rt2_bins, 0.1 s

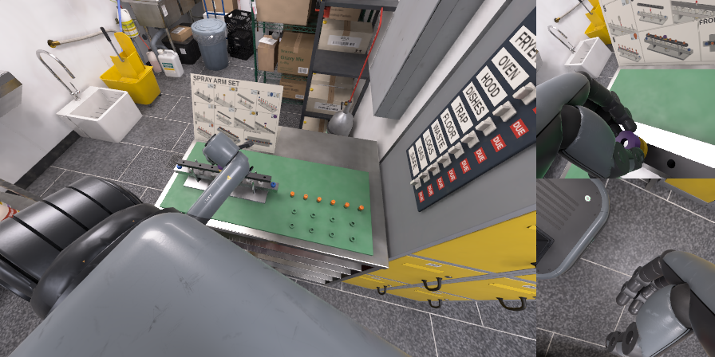R 13 -338 701, -78 0 -62, 62 1 -78, 32, tips 17 23 124, 26 71 125, 6 71 124, -15 71 121. L 400 405 1035, 1 -1 -100, -39 -92 0, 19, tips 18 -29 123, 25 -63 124, 6 -66 124, -13 -40 63. Base. Head 31 57. Camera 109 35 1620, 47 27 -84, 51 -86 0

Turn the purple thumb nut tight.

0 128 128 128 128 128 128 172 128 128 128 128 128 128 128 128 128 128 128 128 128 127 128 128 128 89 244 128 128 128 128 128 128 128 128 128 128 128 128 128 128 128 128 128
